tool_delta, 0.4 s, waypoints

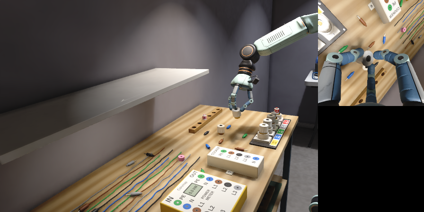R 312 360 1024, -36 85 -38, -92 -26 28, 29, tips 0 -26 147, 13 7 143, -23 14 147. Base. Camera 514, -3 30 95, 100 9 0

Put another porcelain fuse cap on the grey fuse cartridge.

R456428442507511490482t500510496i497498498m512488494 B500500500
